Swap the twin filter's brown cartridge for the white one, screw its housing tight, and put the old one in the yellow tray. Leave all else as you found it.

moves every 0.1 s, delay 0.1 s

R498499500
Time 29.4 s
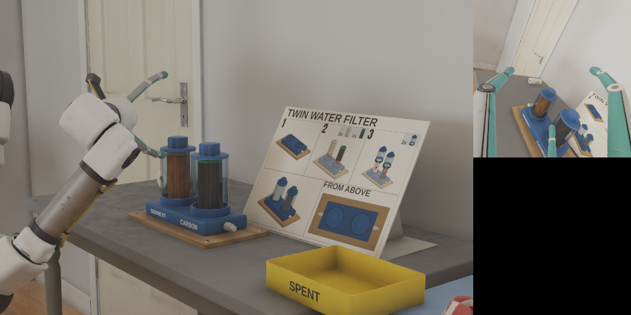C509 R449536641519507598598503480175t500404700i583548700m417548700e384604567

R499497505501496505500t500506500i495497500m505497500
R500495512503489512500t500512500i490494500m510494500
R503491523504480523500t500512500i490494500m510494500
R506487533504471533500t500511500i491495500m509495500
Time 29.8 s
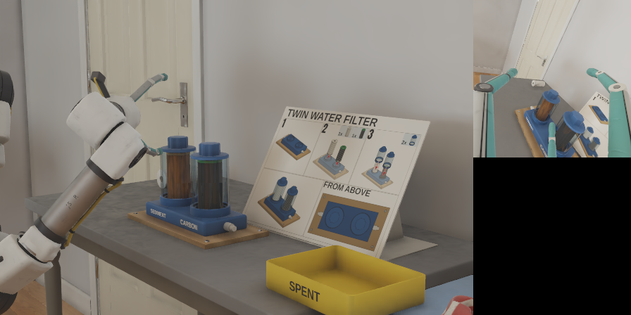C509 R449535643512506599599511487160t500413700i575543700m425543700e386603566

R508484542501466541500t500511500i490495500m510495500
R509483547496464546500t500511500i490495500m510495500
R509482550490466549500t500511500i491495500m509495500
R509481551484468549500t500511500i491494500m509494500
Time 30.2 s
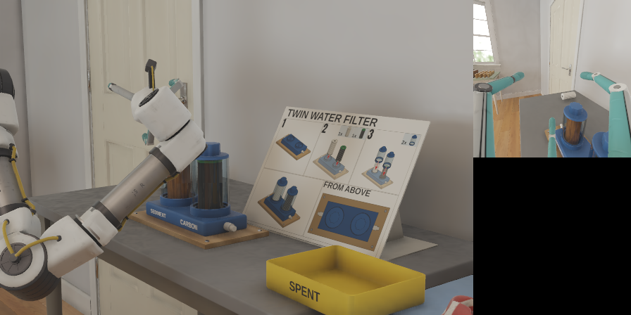C509 R449529658467501594576560526129t500429700i562536700m438536700e414588561

R509480551478472549500t500511500i491494500m509494500e574435498
R509481549472476549500t500511500i490494500m510494500
R508481546467481548500t500511500i490495500m510495500
R508482543464486547500t500511500i490494500m510494500
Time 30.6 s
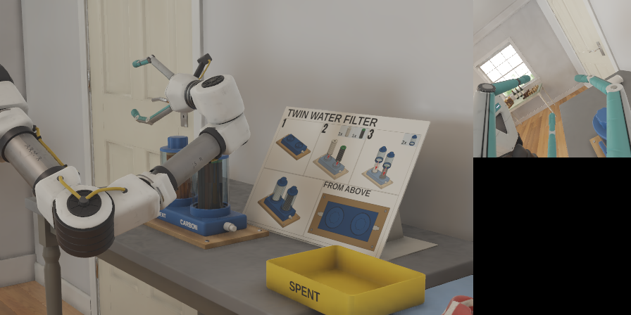C509 R451523674439499579523595519101t500444700i550529700m450529700e438566561

R507483540460489545500t500512500i490494500m510494500
R507484537457492543500t500512500i490494500m510494500
R507485534454494541500t500504499i495497499m505497499
R506486531451495538500t500515497i481489496m519489496
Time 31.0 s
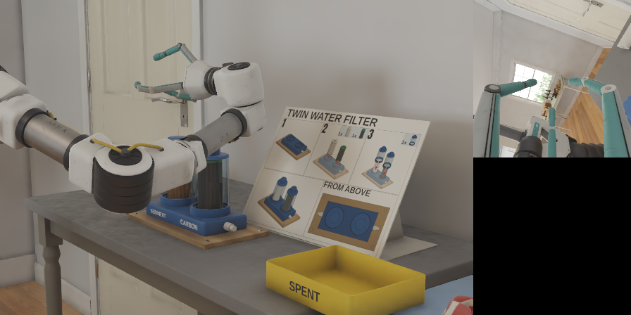C509 R453519684430500572479596479075t500458700i539522700m461522700e449555568

R505488527449498535500t500502500i497498500m503498500
R505489524447500531500t500511499i488493499m512493499
R505492520445505528500t500494502i507504502m493504502
R505493517444508525500
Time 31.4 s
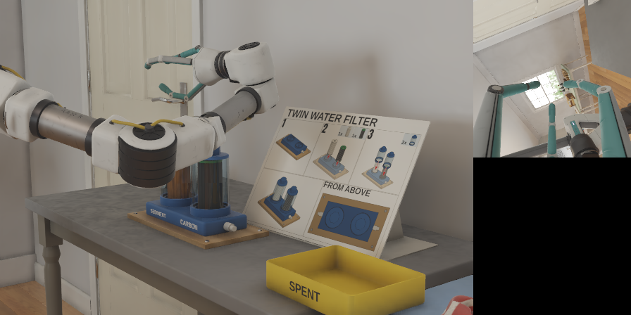C509 R455516693426512566449555433052t500467698i528516698m472516698e458546579

R504496513443512523500t500493501
R504497510443516520500
R504499506443521517500
R503501503444525515500
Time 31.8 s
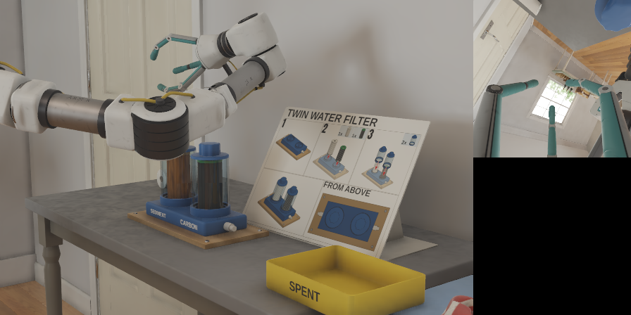C509 R458517697428533561433491426067t500460700i535520700m465520700e463535586

R503503500446530513500
R503506497448534510500
R503509494451537507500
R503512491453540505500
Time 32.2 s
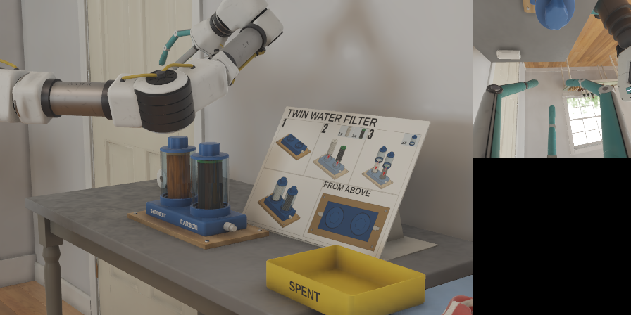C509 R460520696441559554420447471067t500460700i535520700m465520700e465523589

R502515489455544503500
R502519487457546501500
R502523485460548498500
R501528484462549494500
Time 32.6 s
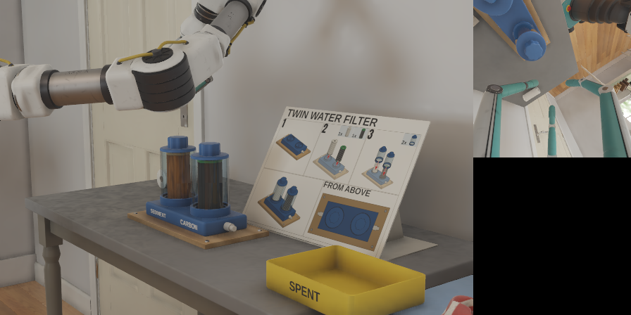C509 R463529691465585539428449546067t500460700i535520700m465520700e465512589

R501530484464548491500e499478507
R500531485466545488500e500477513
R499528488470538486500
R498523491475530487500
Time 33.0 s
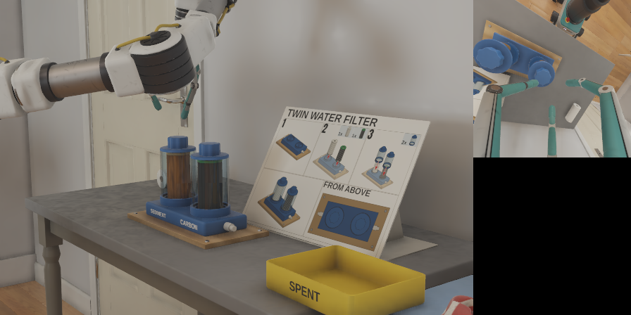C509 R465539685487598518456478587068t500460700i535520700m465520700e465506591

R498515495483520490500
R499508497
R499502498496504497500
hold
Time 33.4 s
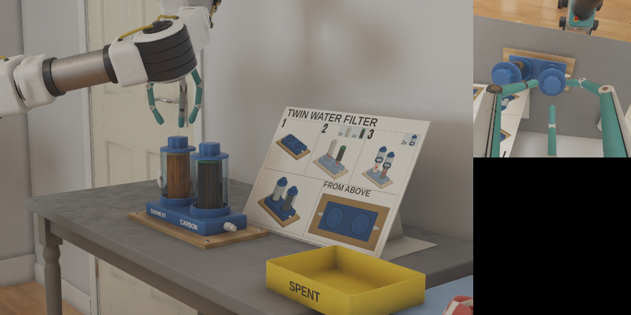C509 R466544682499600501476499597068t500460700i535520700m465520700e465502598

hold
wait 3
R497498501
R496498501
hold
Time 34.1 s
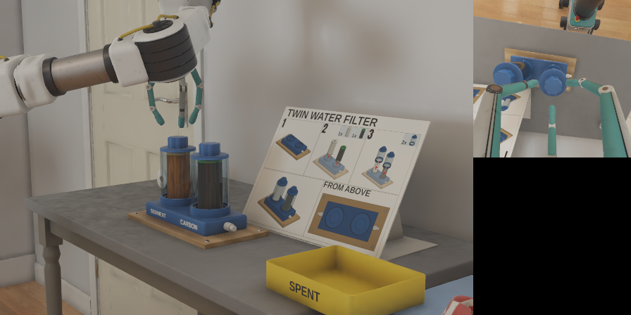C509 R466544682500600500476500597068t500460700i535520700m465520700e465501598

hold
hold
R498511501500502500500
R498523502500503500500
R498533501
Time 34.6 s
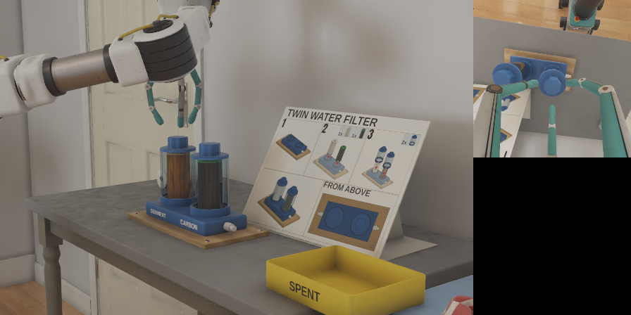C509 R465545682500600500476500597068t500460700i535520700m465520700e466501598

R498532501500502500500
R498523500
hold
hold
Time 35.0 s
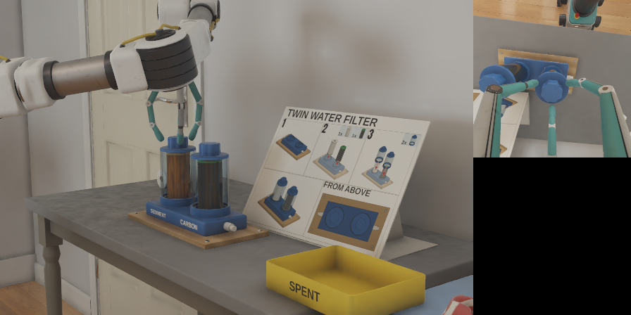C509 R465556682500600500479500598068t500460700i535520700m465520700e466506597

hold
hold
R499499500t500503500i497499500m503499500
R500500501t500505500i496498500m504498500
Rt500505500i496498500m504498500
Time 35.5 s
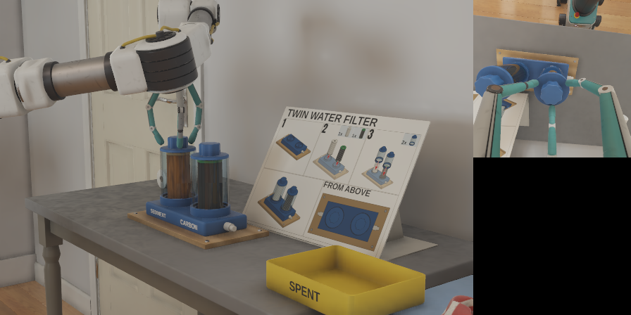C509 R465556682500600500479500598063t500462700i533519700m467519700e466506597

Rt500505500i496497500m504497500
Rt500505500i496497500m504497500
Rt500505500i496497500m504497500
Rt500505500i495498500m505498500
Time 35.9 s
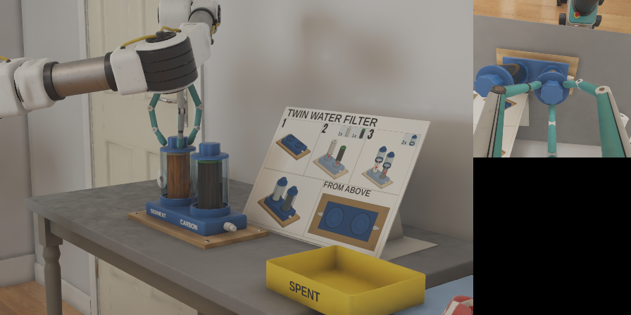C509 R466556682500600500479500598051t500469700i528516700m472516700e466506597

Rt500505500i495498500m505498500
Rt500501500i495498500m505498500
Ri500499500m504497500
R498499500500498500500t500508498i492495498m508495498
R498499500500495500500t500522494i476486492m523487492
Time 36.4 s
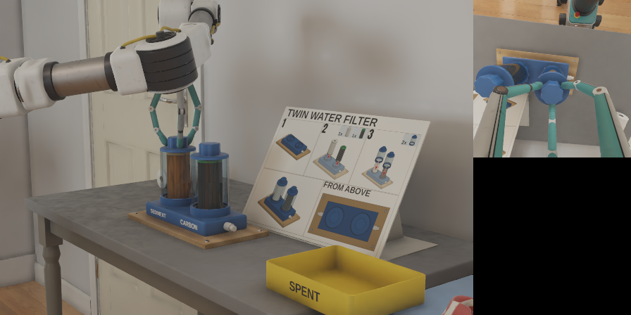C509 R466556682500600500479500598045t500470700i525514700m476514700e466506597

R498499500500492500500t500533488i462478483m537479483
R498498500500490500500t500535487i459475480m541477480
R499498500500488500500i461474481
R499498501500487500500t500533488i463473481m542478480
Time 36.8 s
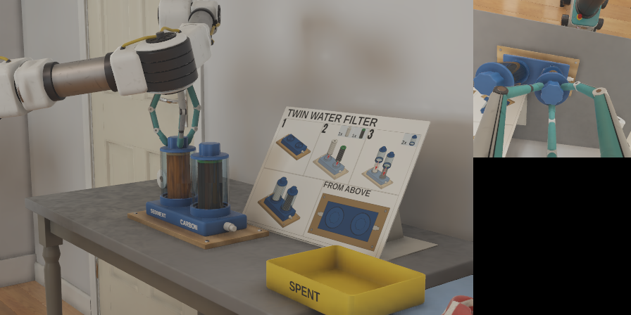C509 R465557682500600500472500596040t500473699i521516699m476513699e466507597

R499498501500485499500i464471482m543479481
R499498501500484499500i466470482m544481481
R499498501500484499500
R500498501500484500500i468468482m546484480
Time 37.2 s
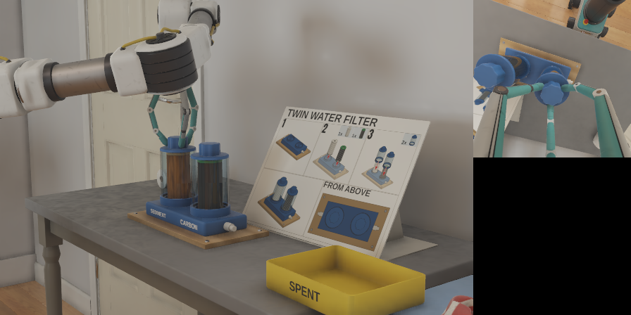C509 R465557682500600500458500591040t500474698i519518699m474510699e466507597

R500498502500483500500t500532489i469466482m548486480
R500498502500483500500i471464482m548488480
R499498502500482500500i471463482m549489480
R499498502500481500500
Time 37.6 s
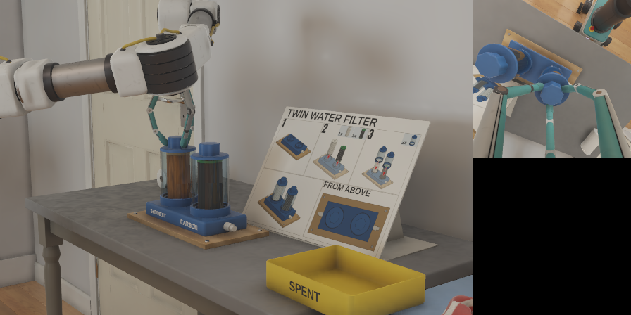C509 R465557682500600500444500583040t500474698i518518699m474509699e466508597

R499498501500479500500i470463482m549489480
R499498501500476500500
R497498500500470500500i464467481m543484481
R496498499500463500500i458474481m536478482
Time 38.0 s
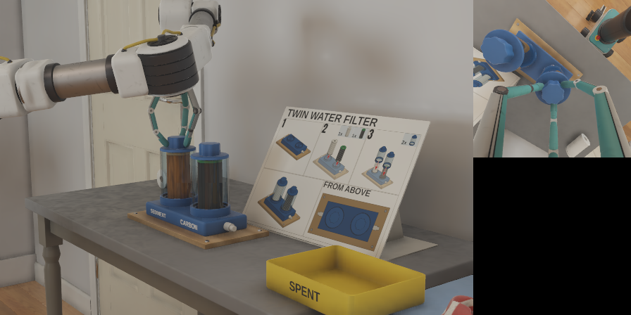C509 R466557683500600500427500569041t500474698i528510699m483517699e466508597

R496498498500454500500i455478481m532476483e499500496
R496498497500444500500e499500497
R497498498500436500500i455477481m534476483
R497498498500432500500i455475480
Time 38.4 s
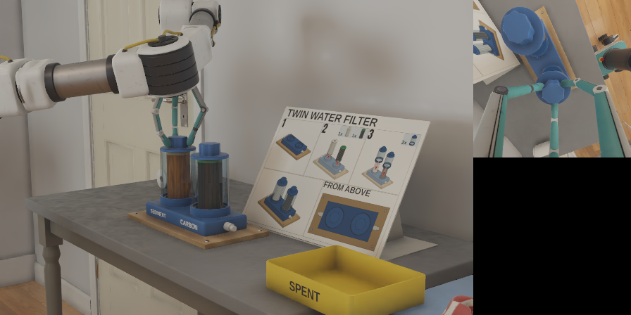C509 R466556683500600500404500528041t500474698i528512699m482516699e466508597

R498498498500430500500
R498498498500430499500
R499498498500430499500m538476482
R499498499500430499500
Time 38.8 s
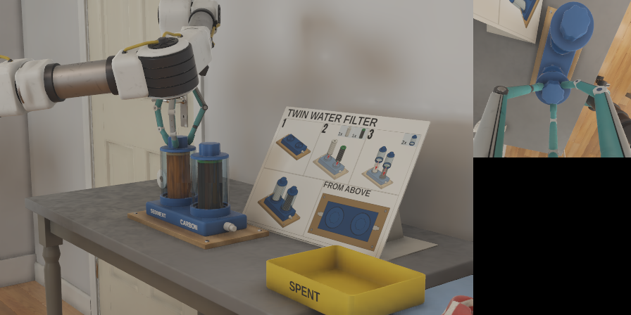C509 R465556683500600500412500453040t500474698i526513699m480515699e467509598

R499498499500430500500e500501498
R500498499500430500500
R500498499500430500500e498492494
R500498500500430500500
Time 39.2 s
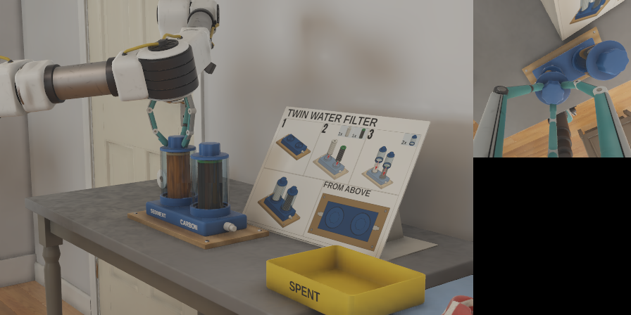C509 R465556682500600500470500404040t500474698i525514699m479515699e467510598

R500498500500431500500
R500498500500431500500
R500498500501430500500t500531490i457474480m539476481
R500498501501430500500e500503498
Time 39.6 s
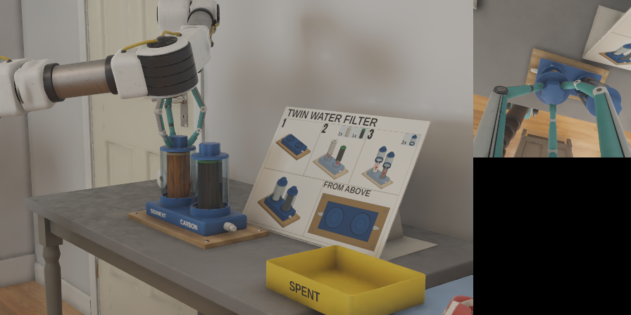C509 R465556682500600499546500411040t500474698i525514699m479514699e467509597

R500498501501430500500
R499498501500430500500
R499498501500430500500i460473480m541479480
R499498501500430500500e499496498
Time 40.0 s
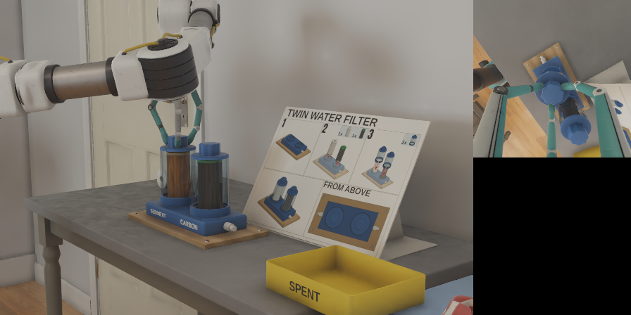C509 R465556682500600500595500470040t500474699i523516699m477512699e467510597

R499498501500430500500
R499497501500430500500i461471480m543480480e499495497
R499498501500430500500
R498498501500430500500
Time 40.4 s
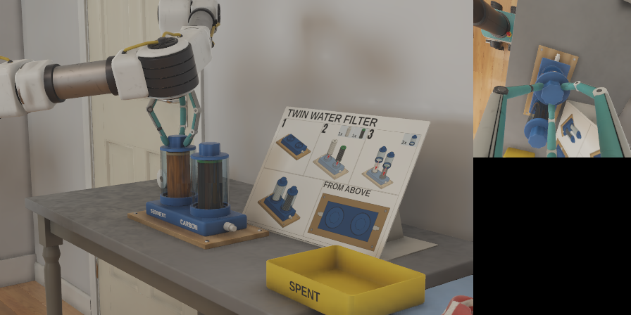C509 R466556682500600500584500555040t500473699i523515699m477512699e467509597

R498498501500442500500e500503498
R498498501500463500500i461471481m542481481
hold
R498498501500494500500
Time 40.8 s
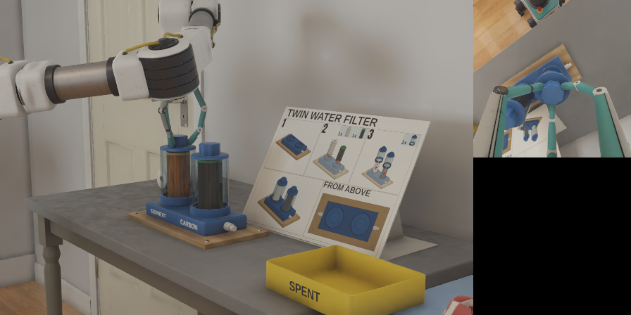C509 R466556682500600500539500592040t500474699i523515699m478513699e467509597

hold
hold
hold
R497498501500501500500t500524493i470478487m533485487
R497498501500503500500t500508498i489492497m512495497
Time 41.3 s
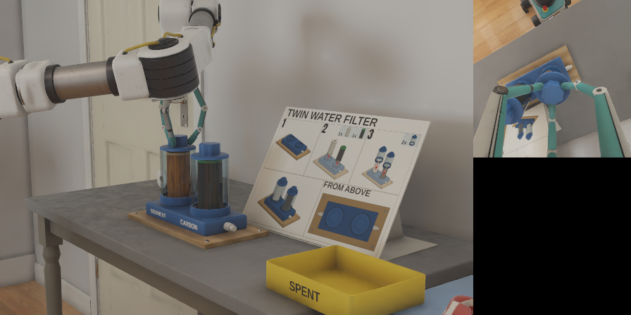C509 R466556682500600500536500593040t500473699i524515699m478513699e467509598

R497498501500504500500t500499500i501500500m499500500
R498498501500505500500t500499500i501501500m499501500
R498498501500507500500t500499500i502501500m499501500
R498498501500511500500t500499500i502501500m499501500
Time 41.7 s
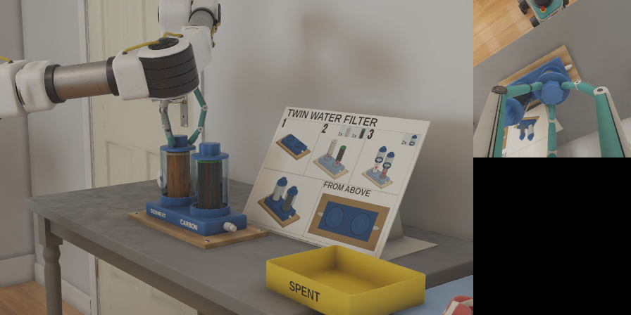C509 R466556682500600500540500592045t500471699i525516699m475514700e467509598

R498499500500520500500t500495500i504502500m495503500
R498499500500531499500t500494500i504502500m494503500
R499499500500545499500i503501500m496502500e499498496
R499499500500556500500t500499501
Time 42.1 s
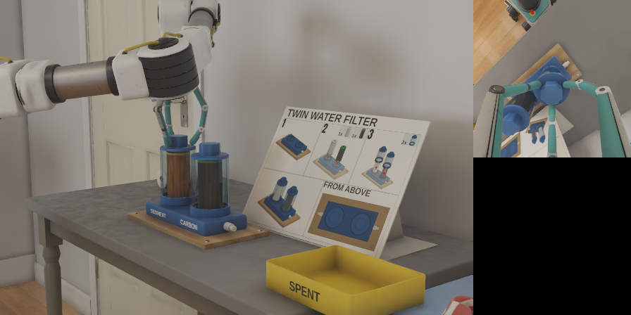C509 R465556682500600500561500579056t500465699i529518699m470517700e467509598

R499498500500563500500
R498499500500567500500
R498499500500568500500e499497497
R498499500500568500500
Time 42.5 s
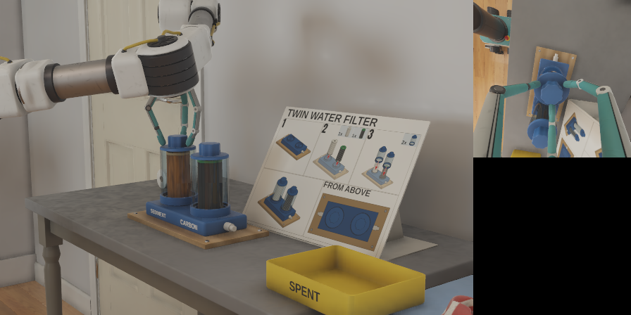C509 R466556682500600500598500521057t500465700i530517699m470517700e467508597

R499498500500568500500
R499498500500568500500
R499499500500568499500e498495495
R498499500500568499500
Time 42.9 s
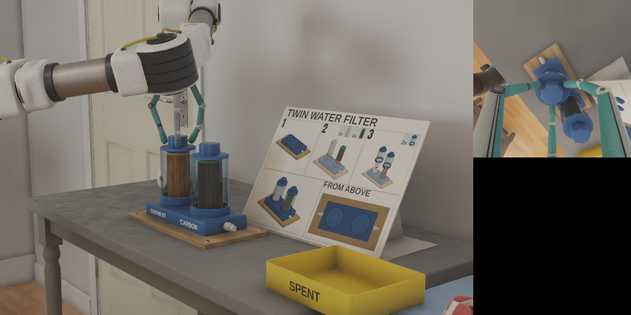C509 R466556682500600500579500439057t500465700i530517699m470517700e466507597

R498499500500568499500
R498499500500568500500
R499499500500568500500
R499498500500568500500e499498495
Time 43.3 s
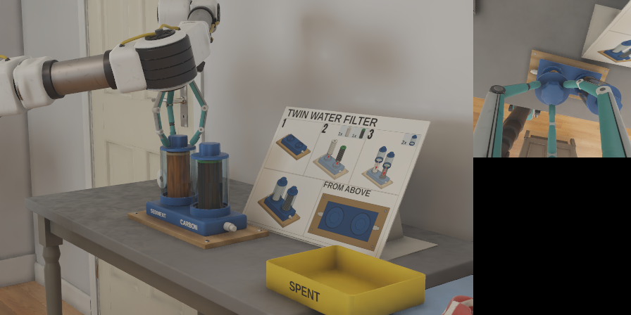C509 R466556682500600500515500401057t500465700i530517699m470517700e466505596

R498498500500568499500
R498498500500568499500
R498499501500568500500e499497498
R498498501500568500500
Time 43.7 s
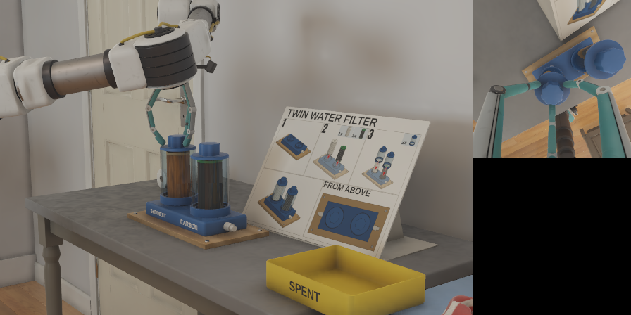C509 R466556682500600500450500414057t500465700i530517699m470517700e466504596

R498499500500568500500
R499499500500568500500e499497497
R499499500500568500500
R499498500500568500500
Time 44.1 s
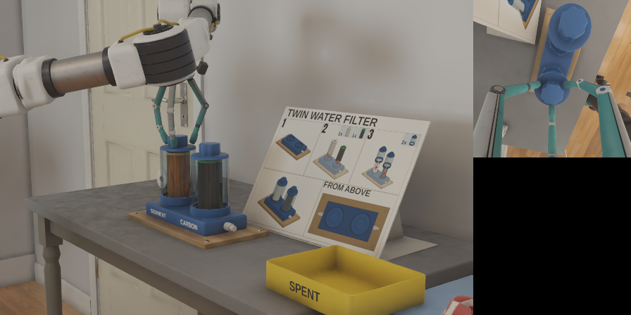C509 R466556682500600500402500482057t500465700i530517699m470517700e465503596

R498499500500568500500e499496498
R498498500500565500500
R498499500500547500500
R498499500500526500500
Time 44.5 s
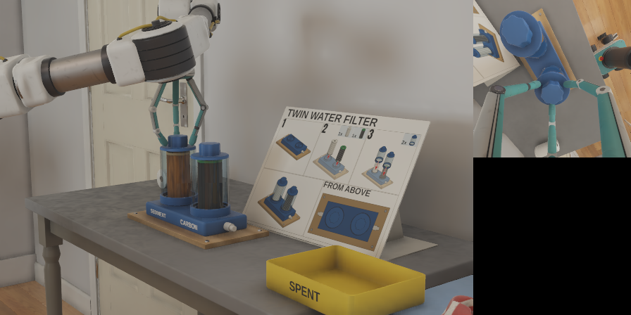C509 R465556682500600500411500546057t500465700i530517699m470517700e465501595

hold
hold
hold
hold
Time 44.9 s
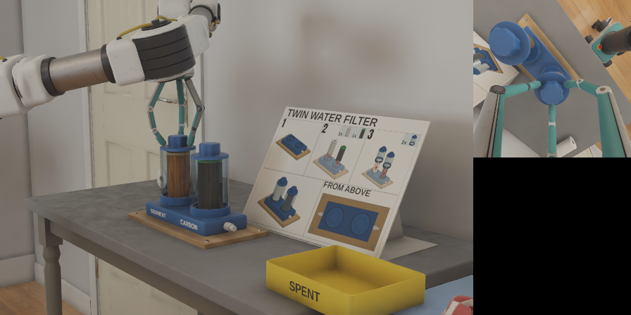C509 R465556682500600500419500558057t500465700i530517699m470517700e465501595

R499499501500499500500t500506500i496497500m505497500
R499499501500498500500
R499499500500497500500t500506500i496497500
R498499500500495499500t500506500i496498500m505497500
R498499500500493499500t500501500i496498500
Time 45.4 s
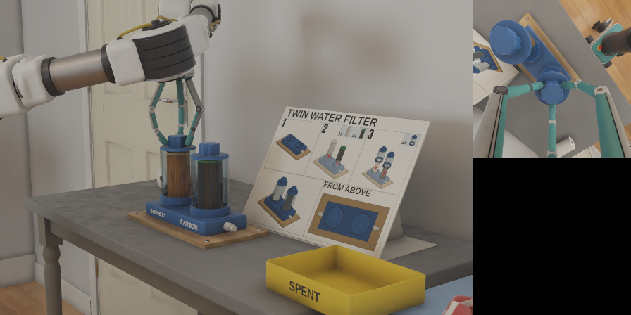C509 R466556682500600500417500556046t500471700i526515699m475515700e465501596

R498499500500489500500t500502499i499500500m501500500
R498499501500480500500t500514496i485491496m516492495
R499499500500469500500t500527491i471482488m531484488
R498498500500455500500t500535487i460474481m543477480e500502498
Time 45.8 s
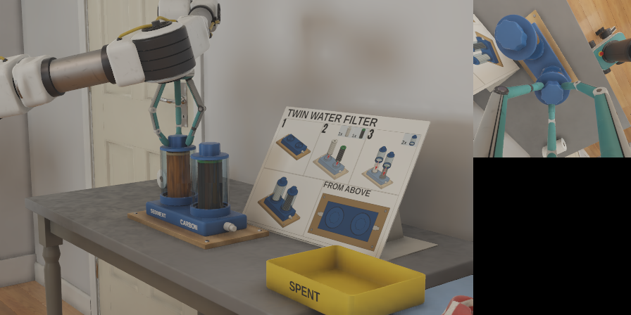C509 R466556682500600500410500543042t500473699i523515699m476513699e465502595

R498498500500444500500m542478481
R498498501500437500500i462473482
R498497500500433500500
R498497500500432499500
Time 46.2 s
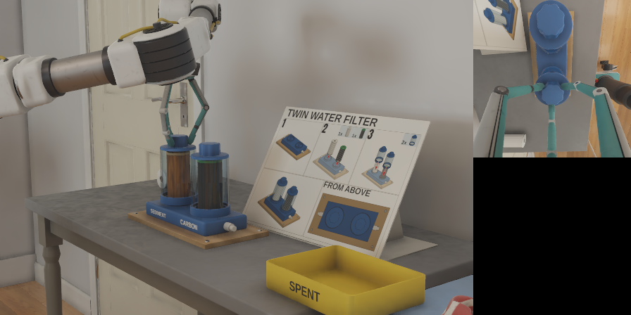C509 R466556682500600500401500483040t500474698i523515699m476513699e465502596

R498497500500432499500e501505499
R498497500500432499500
R498498500500432500500t500532489i462472481m542479481e500503497
R498497500500431500500
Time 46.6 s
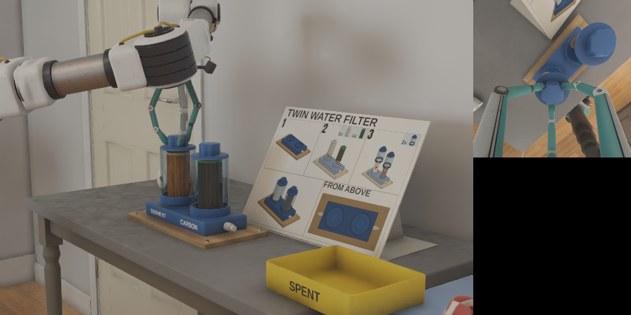C509 R466556682500600500441500419040t500474698i523515699m476513699e466504596

R498497500500431500500
R499498500500432500500
R499498500500432500500
R499497500501432500500e500504497
